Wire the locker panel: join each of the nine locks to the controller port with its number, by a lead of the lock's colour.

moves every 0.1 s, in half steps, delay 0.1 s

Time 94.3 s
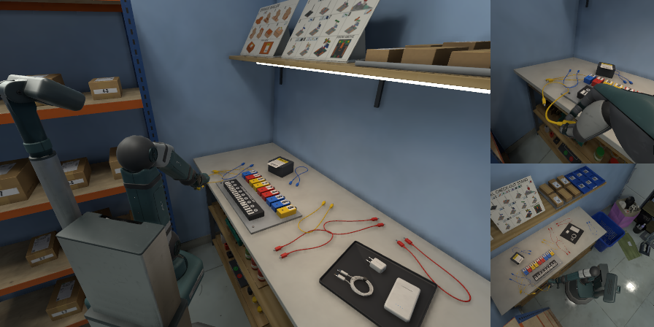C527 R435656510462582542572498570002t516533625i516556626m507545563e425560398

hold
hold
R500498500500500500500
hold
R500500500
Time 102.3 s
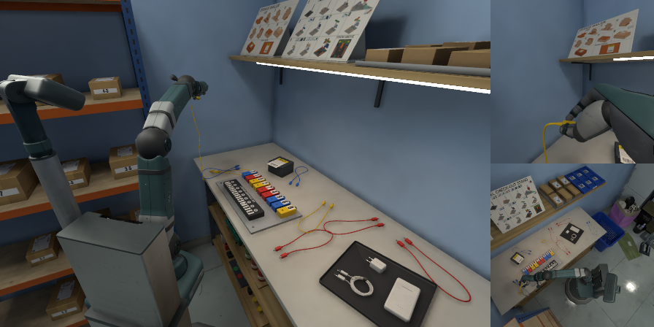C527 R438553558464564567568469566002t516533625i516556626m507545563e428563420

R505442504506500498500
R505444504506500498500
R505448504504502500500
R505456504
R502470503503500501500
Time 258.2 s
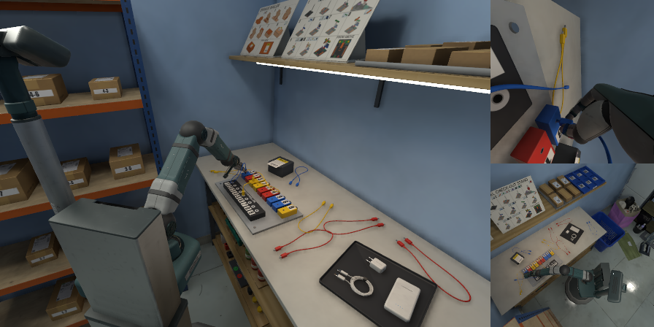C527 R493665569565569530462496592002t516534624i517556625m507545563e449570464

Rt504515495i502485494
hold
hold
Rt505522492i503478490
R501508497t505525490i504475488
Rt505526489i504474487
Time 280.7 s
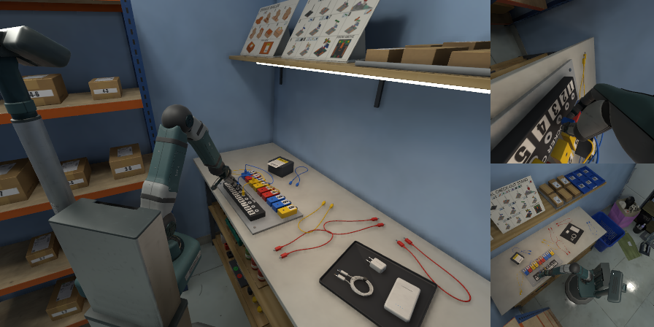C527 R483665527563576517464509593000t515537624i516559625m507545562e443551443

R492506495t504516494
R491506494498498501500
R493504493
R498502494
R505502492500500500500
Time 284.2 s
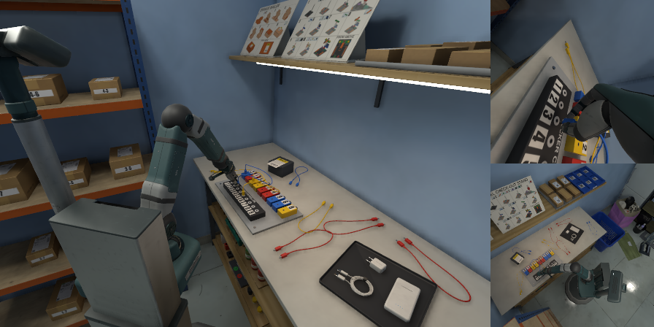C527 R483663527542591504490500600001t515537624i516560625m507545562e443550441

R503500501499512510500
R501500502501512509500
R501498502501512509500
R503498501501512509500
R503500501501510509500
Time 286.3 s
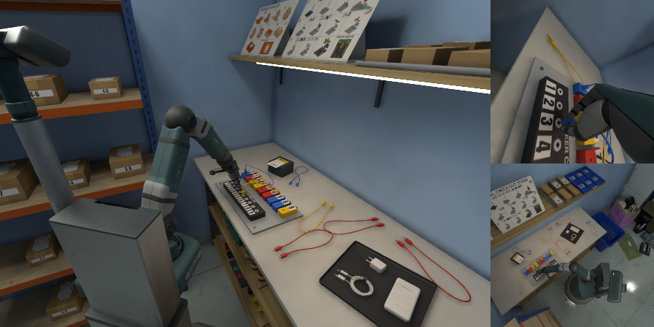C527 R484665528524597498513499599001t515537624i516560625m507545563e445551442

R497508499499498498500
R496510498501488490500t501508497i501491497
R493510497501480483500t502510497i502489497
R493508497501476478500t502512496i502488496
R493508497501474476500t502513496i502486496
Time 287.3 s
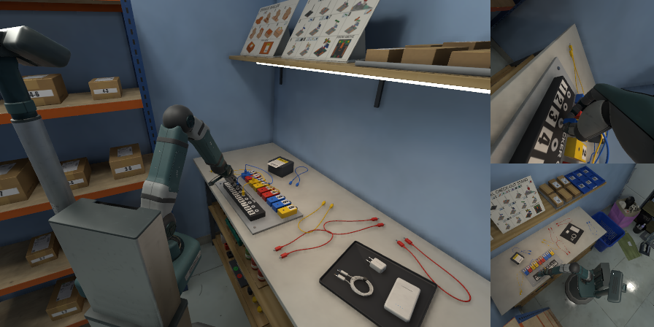C527 R482666527548587510483498599000t513538624i516560625m507545563e444551443

R495506496
R500504496
R504504495t505515494
R506506498498502501500
R506506501
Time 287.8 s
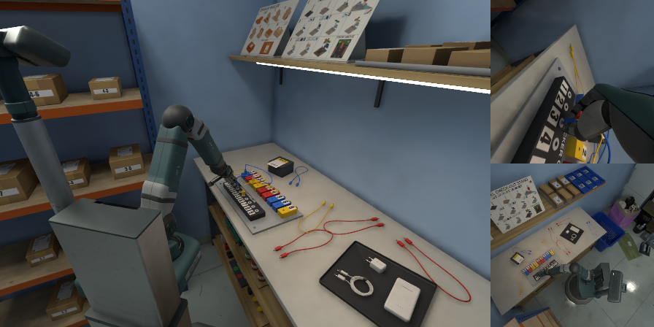C527 R482666527548587510483498599000t513538624i516560625m507545563e443551442

hold
hold
hold
R501506497t506522491i504477490
R500506496t506525489i504474488
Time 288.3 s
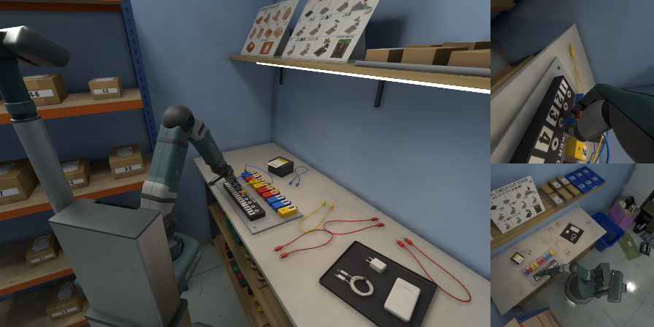C527 R482666527548587510484498599000t513538623i516560625m507545563e444551443

hold
Rt506526488
R501510497t506525489
R502512496
hold
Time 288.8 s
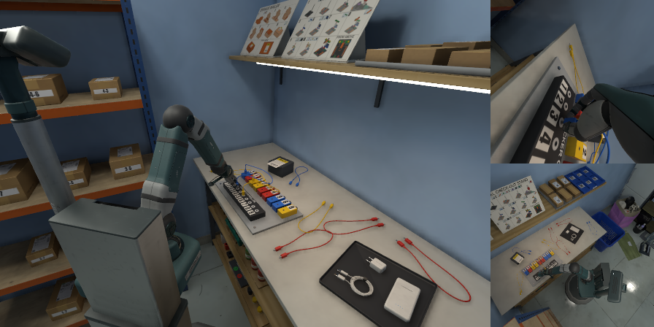C527 R482666527548587510484497599000t514539623i517560625m507545563e444551443

hold
hold
R501506497t505519493i502480492
R501502497t502507498i500493498
R502500499t500499500i500501500
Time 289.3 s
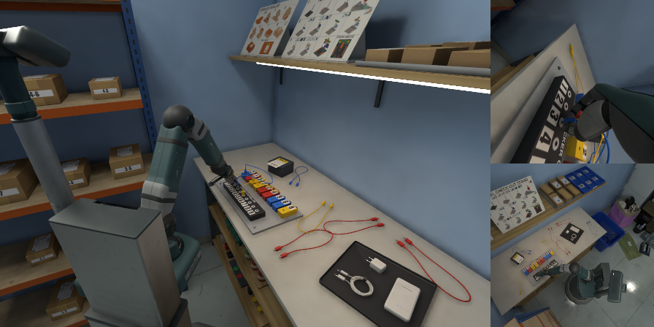C527 R482666527548587510484498599000t514538623i517560625m507545563e444551443

R502500499t500497500i501503500
R502500499t500497500i501503500
hold
R502496499
R503492501t500497500i499500500m500499503
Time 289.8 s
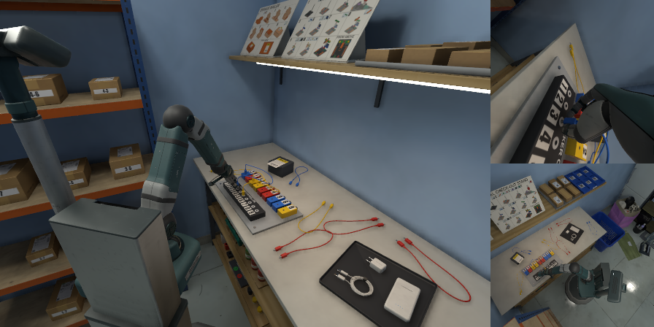C527 R483666527548587509484498599004t514535624i517564625m507545563e444551442

R504490500t501496500m500499507
R506490498i498500500m500498507
R504494500t501497501m500500506
Rm500500502
Rm500500502
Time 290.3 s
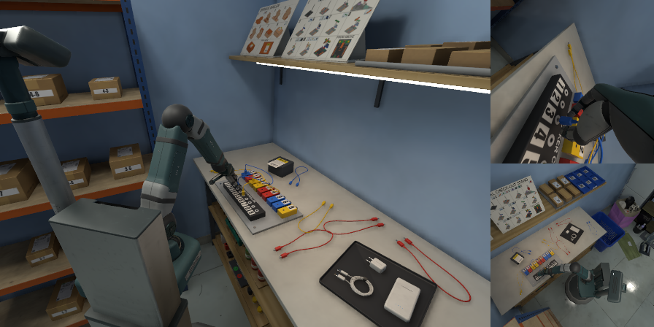C527 R484664527548587509484498599008t514530624i515564625m507543571e443550441

Rm500500502
Rt500506500i500495500m500500503
hold
Rt501506500i501494500
Rt500506500i500499500
Rt501504499i501495499
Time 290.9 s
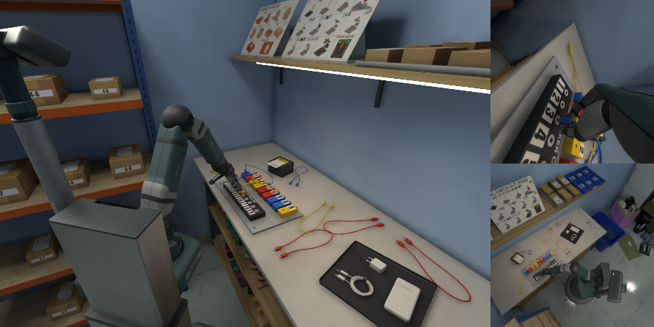C527 R484664527548587509484498599002t515534625i515561626m507543574e443550441

R500500500500500500500t501514495i502485495m500500498
Rt503522491i505476490m500500497
Rt503525489i505474488m500500497
Rt503525489i505473488m500500497
Rm500500497
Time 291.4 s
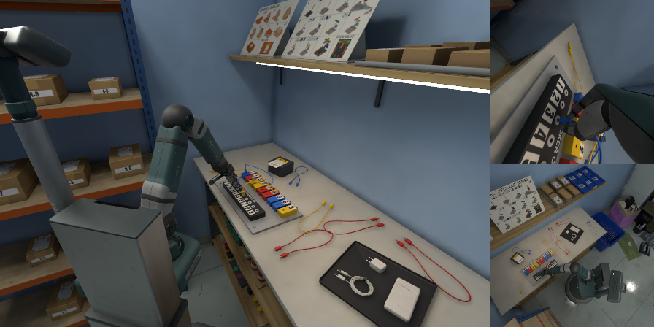C527 R484664527548587509484498599000t515537624i515559626m507543572e443550441

Rm500500497
Rm500500497
hold
Rt503525489i505472487m500500497
R499500498t503526488i505471486m500500497
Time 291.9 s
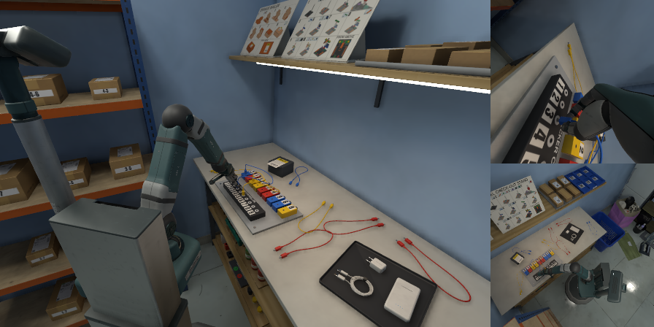C527 R484664527548587509484498599000t515538624i517559626m507543567e443550441

R497500499
Rm500501498
hold
R500502500
R502506499
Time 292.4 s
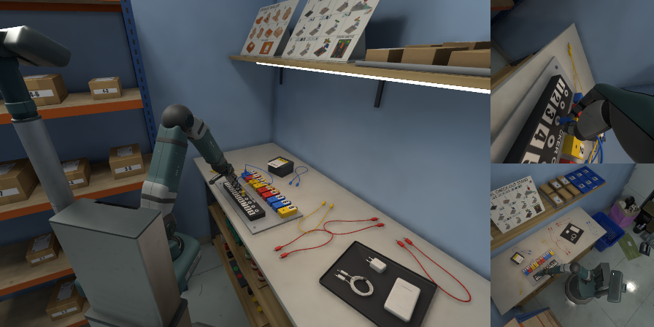C527 R483664527548587509484498599000t515538624i516559626m507544564e443550441

R502510499
R501512497
R501514497
R502516496
R502518496
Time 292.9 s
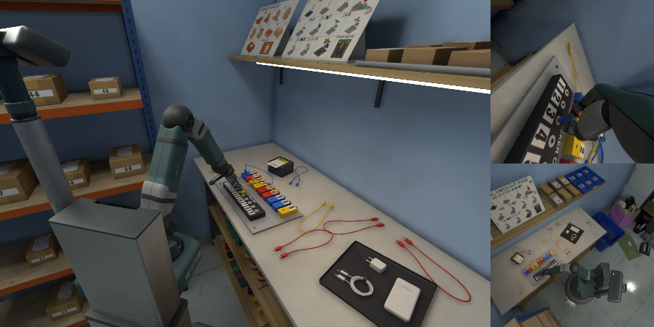C527 R484665527548587510484497599000t514538624i516559626m507545564e444550442

R502520496
R501522494
R501524494
R501522494497502502500
hold
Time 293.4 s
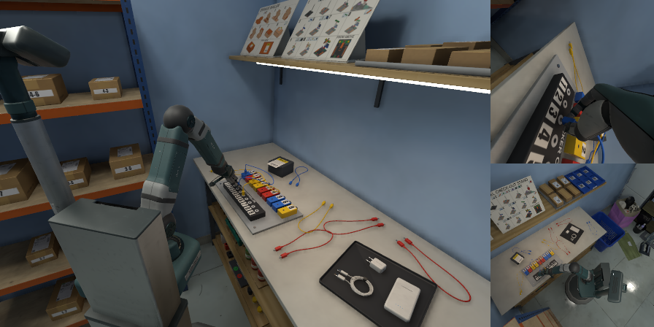C527 R484667527548587510485497599000t512539623i515560626m507545564e444551443

hold
R501512494
hold
hold
R496510493
R491510494498498501500
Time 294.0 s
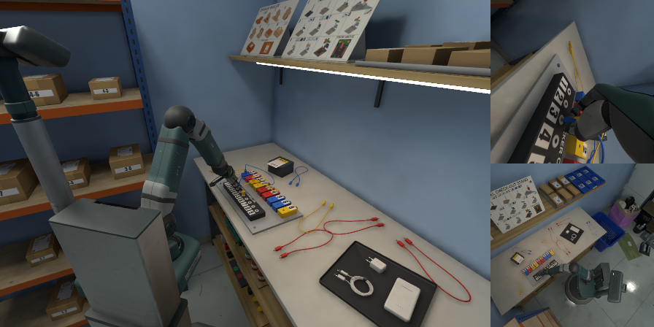C527 R484667527548587510485497599000t512539623i515560626m507545564e444551443

hold
Rm500501499
hold
hold
hold
R494510494
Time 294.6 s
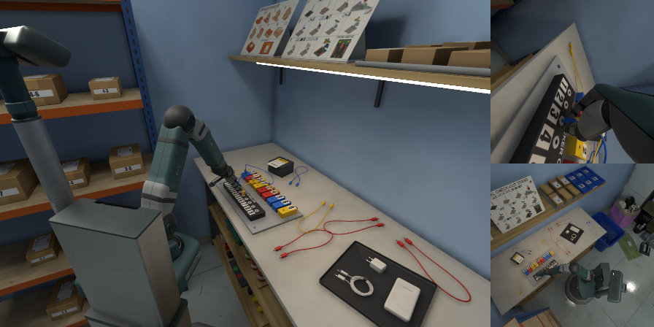C527 R483667527548587510484497599000t512539623i515560626m507546563e444551443

R491510494
R493510493
hold
hold
R498506497t506519493i504477491
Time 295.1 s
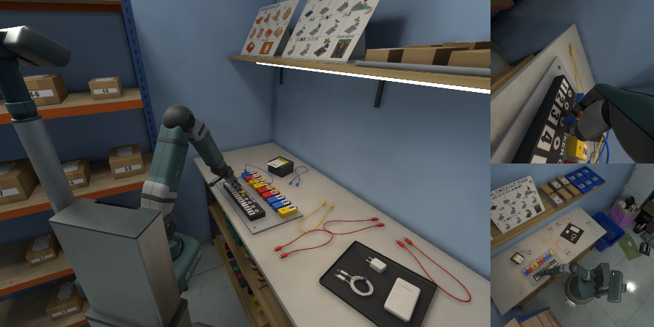C527 R483667527548587511484497599000t511539623i515560626m507546563e444551443

R499502498t502507498i501492498
R499500498t500499500i500501500
R499498498t500497500i500503500
R502494499t500495500i500504500
R503490501t503492500i500504499m500498503
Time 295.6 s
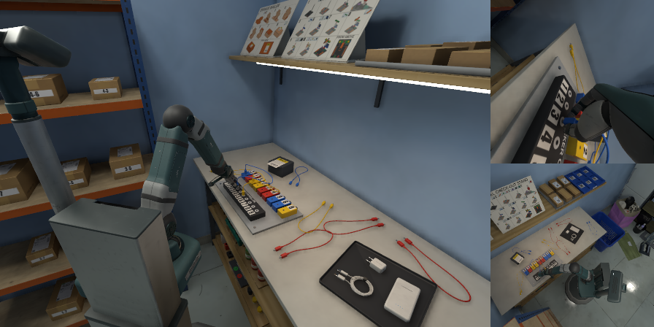C527 R482666526548587510484498599002t511537624i515563626m507546563e444551442

R503482501i499502499m500499504
R503478501t503496501i500500499m499500506
R503478501t502499501i500499500m499500504
R503482501m500498505
R500490500t501500500i500499500m500498504
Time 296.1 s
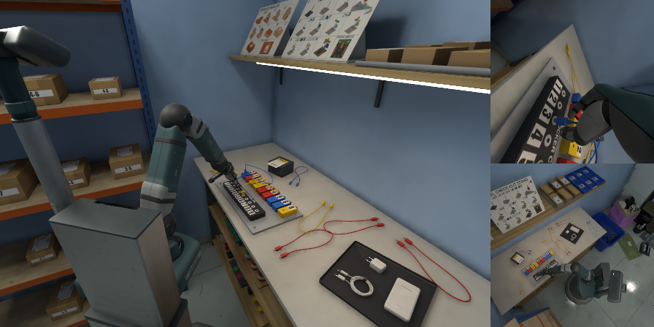C527 R483661527548587509484498599010t514529624i515566625m506544569e443549440

Rm500499504
R500500500i500499500
hold
Rt500505500i500495500m500501501
Rm500501501
Ri500494500
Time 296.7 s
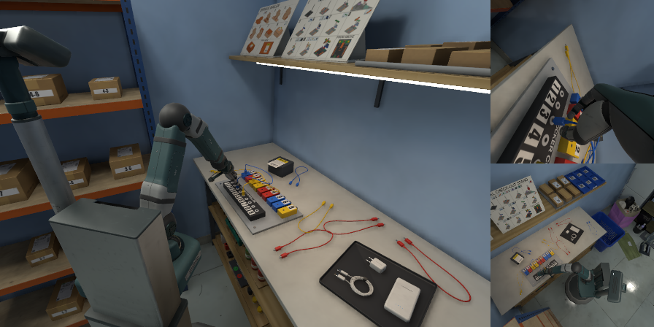C527 R483660527548587509484498599008t515530624i515564626m506543573e442548439

Rt500504500i501495500
Rt500504500i501494500
Rt500504500i501494500
Rt500504500i500494500
Rt501505498i501493497
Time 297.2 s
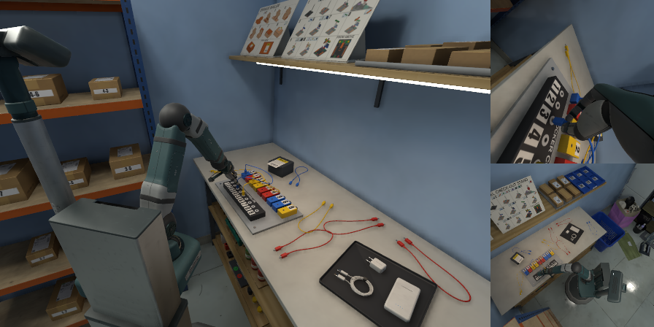C527 R483660527548587509484498599000t515537624i516556626m506543574e442548439

Rt502520493i504480492m500500498
Rt504531486i506469484m500500497
Rt503527488i505473487m500500497
Rt502521492i504479491m500500497
Rt502516494i503484493m500500497
Rt502520492i503480491m500500497
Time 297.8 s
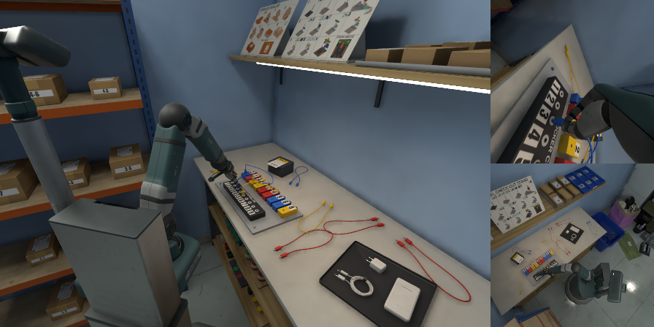C527 R483660527548587510484498599000t515538624i517553626m506543571e442548439

Rt503523490i504477489m500500497
R502504499t503526489i504474487m500500497
R502506499t503529487i504471485m500500497
R502508499t504532484i506468482m500500497
Rt505533483i507467481
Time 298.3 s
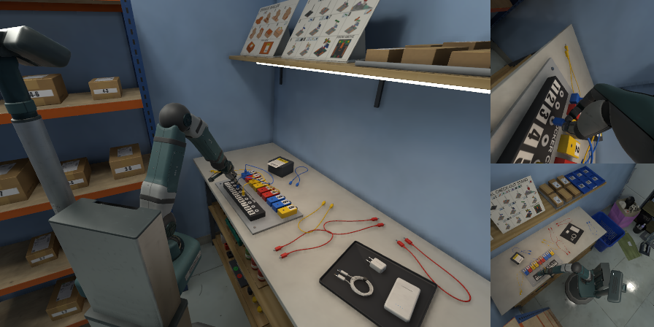C527 R483660527548587510484498599000t515539624i516553626m506544566e442549439

R501510497m500501498
R501508497t505529486i505472485
R501508497t505524490i505477489
Rt504519493i503481492m500500501
Rt503515495i502486494m500500502
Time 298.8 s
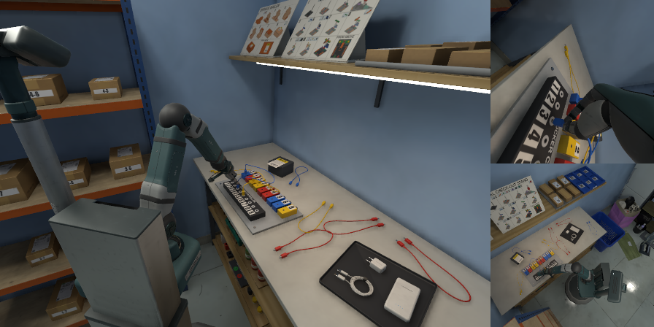C527 R483661527548587510484497599000t513539624i517551625m506545563e442549439

R501512497t503510497i501492497m500500503
R501514497t503507498i501494498m500499504
R501516497m500499504
R501518497
R502520499m500500502
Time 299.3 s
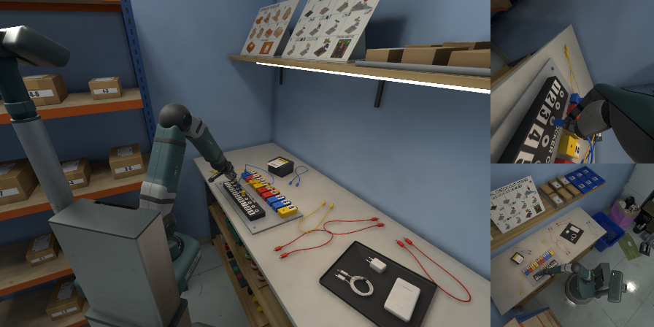C527 R483661527548587510484497599000t515542624i517551625m506544568e442549439

R502524499
R501526497m500500501
R501526497m500500501
hold
hold
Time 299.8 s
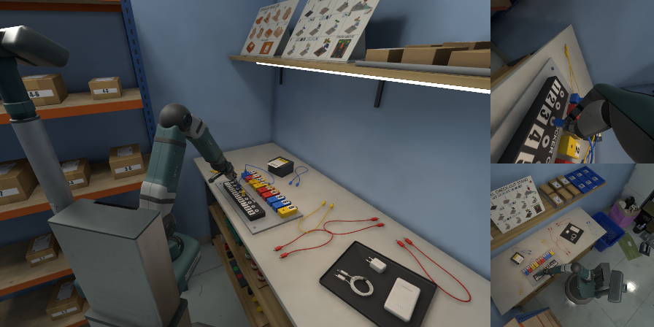C527 R483661527548587511484496599000t515541624i517551626m506543570e443549440

R501528497
R501530497
R502532496
hold
R501532494
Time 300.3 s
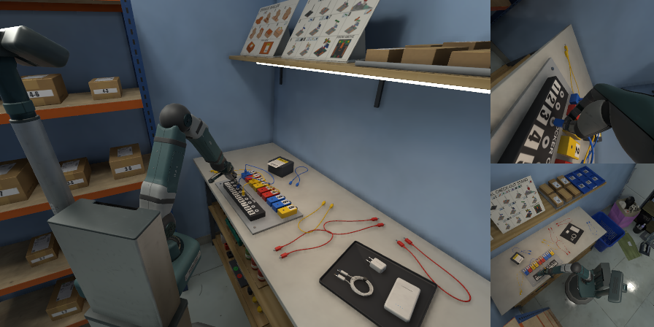C527 R483661527549587511484496599000t515541624i517551626m506543570e443549440

hold
hold
R501524497494500502500
R501516497
R502508499
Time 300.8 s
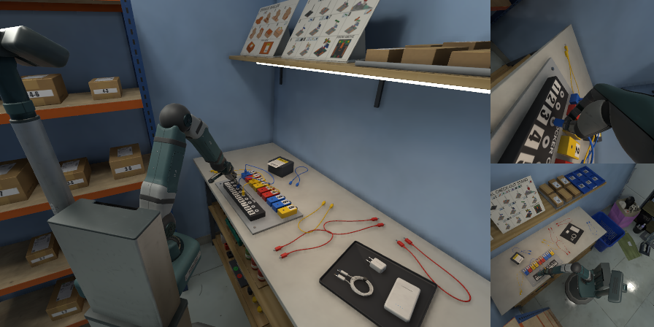C527 R483661527549587511484496599000t515541624i517552626m506543570e443549440

R503502501
R503500501
hold
hold
hold
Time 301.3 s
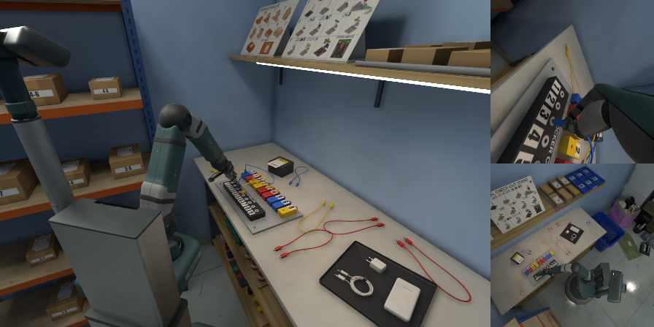C527 R483661527548587509484498599000t515541624i517551626m506543570e442549439

Rt500501499i500498499m500500501
Rt500493500i499507500m500500503
Rt500489501i498513500m500500504
Rt500489501i498514500
Ri499513500
Ri499506500
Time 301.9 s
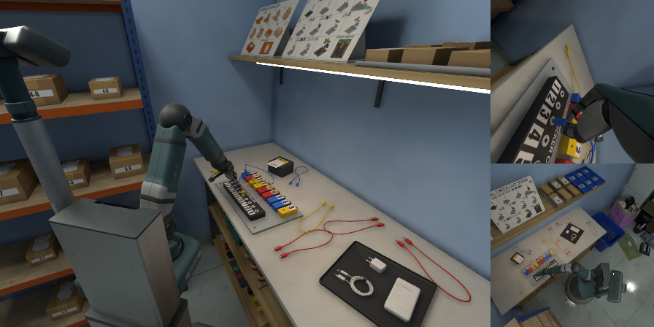C527 R483661527548587509484498599003t515533624i516559625m506543574e442549439

Ri500501500
Ri500498500
hold
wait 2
R500502500501498497500
R500504500501496494500
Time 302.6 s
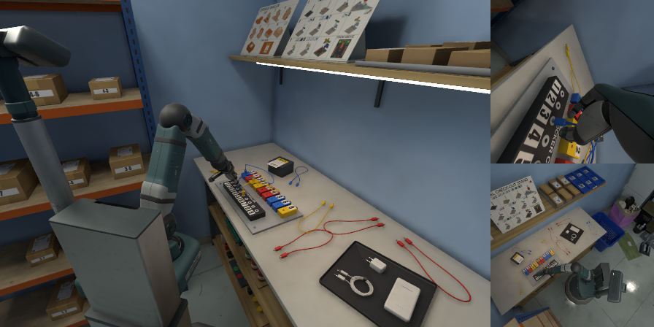C527 R483661527548587509484498599011t515528625i515565625m506543574e442549439

R500504500500494493500
R500506500502494492500
R501506502502492492500
R503506501501492490500
R502504499501492490500
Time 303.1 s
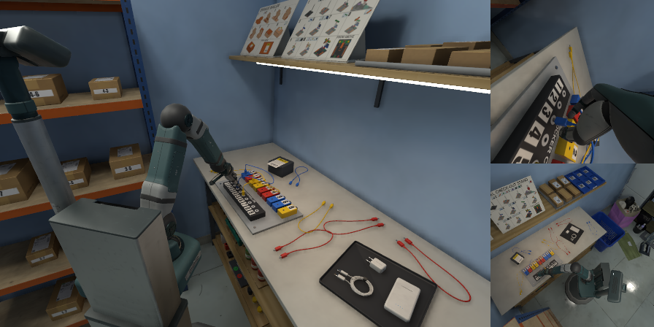C527 R484662527553584513479498598011t515528625i515565625m506543574e443549440

R500506500502494492500
R500506500502494492500
R501506502501494490500
R503506501501494490500
R502504499501494490500
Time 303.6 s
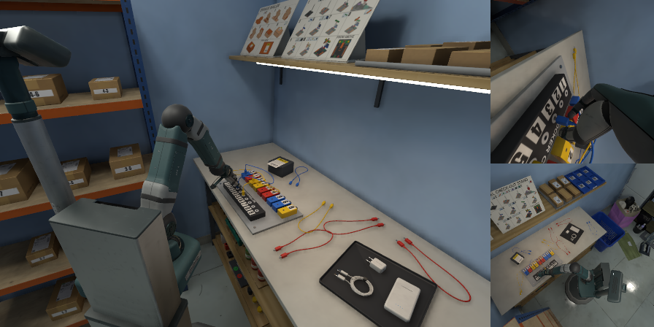C527 R484663528559579518472499596011t515528625i515565625m506543574e443550442

R500504500502494492500
R501504502503496493500
hold
hold
R499500498
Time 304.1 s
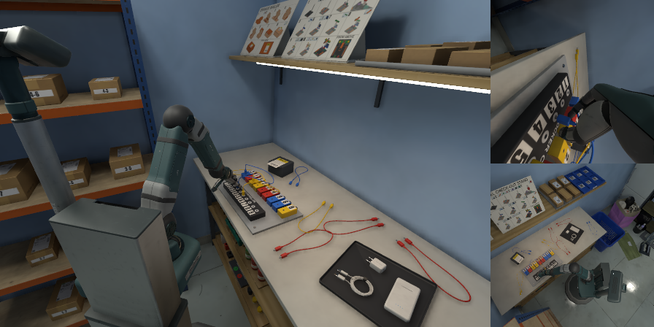C527 R485664528563574522468500595011t515528625i515565625m506543574e444551443

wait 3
Rt500506500i500496500
hold
Rt500506500i500495500
Rt500506499i500495500
Rt500506499i500495500
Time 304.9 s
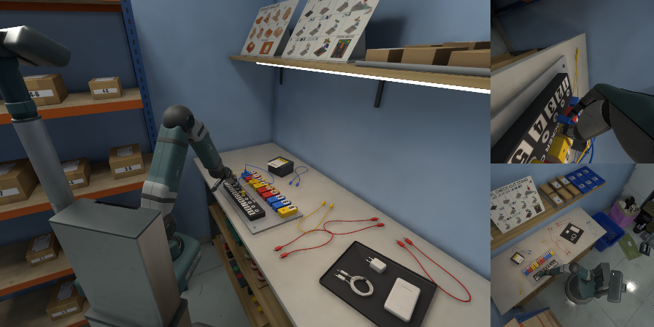C527 R485664528563574522468500595003t515534625i515561625m506543574e443551443

Rt500502499i500499499
Rt502510496i502490496m500500498
Rt503519493i504481492m500500497
Rt503525489i504476489
Rt503524490m500500497
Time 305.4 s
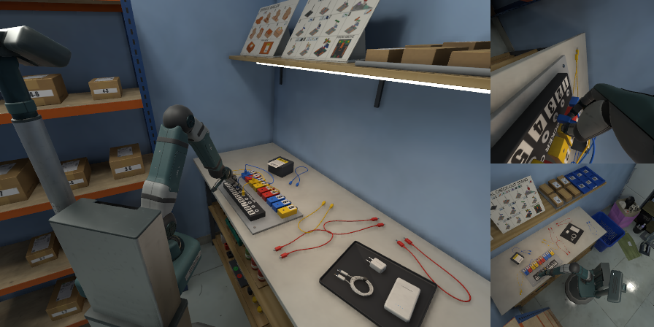C527 R485664528563574522468500595000t515536624i516559625m506544573e443551443

Ri502476489m500500497
Ri500475489m500500497
Rm500500497
hold
Rm500500497
R498500497
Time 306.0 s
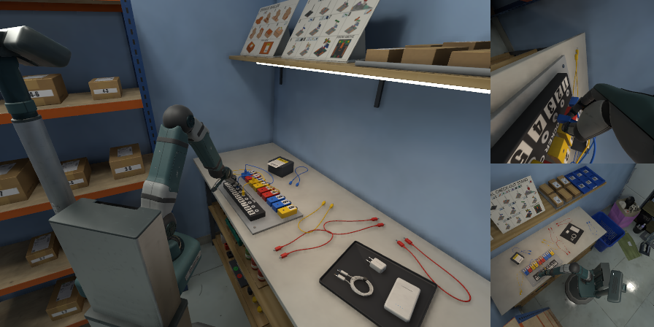C527 R485664528563574522468499595000t515538624i518559625m506544568e443551443

R496500493t504522491m500500497
R496500493
hold
Rm500501498
R501506497
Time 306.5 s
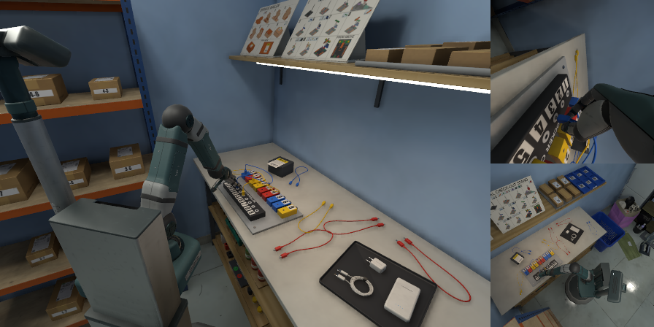C527 R484664527563574522468499595000t516538624i517559625m507544564e443550442

hold
R501506497497500499500
hold
hold
Rt504524489i503474487
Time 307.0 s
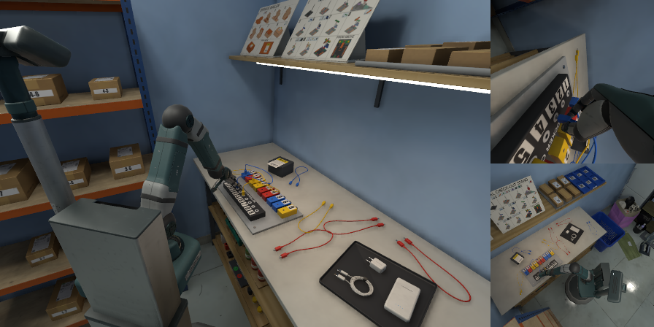C527 R484664527563574522468500595000t515538624i517559625m507545563e443551442

R498504497
hold
hold
R501508497
R501512497
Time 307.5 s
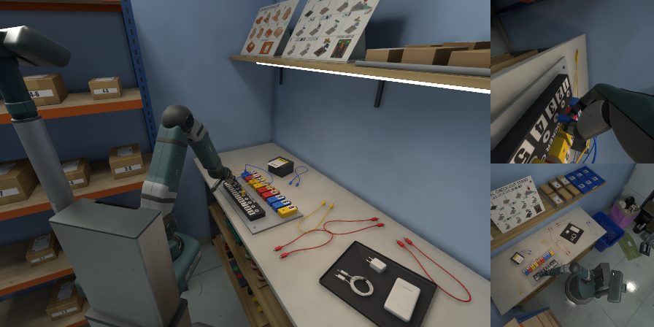C527 R484664527563574522468500595000t516538623i517560625m507545563e443550442

R502514496
R502516496
R502518496
R501518494t506523490
R501520494
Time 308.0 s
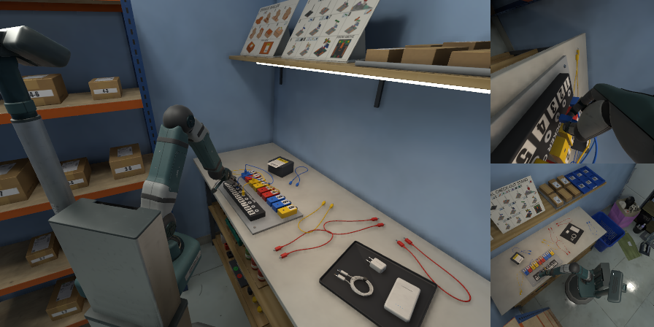C527 R484665527564574522468499595000t513539623i517560625m507545563e444551443

R501522494
Rt505524489
hold
hold
hold
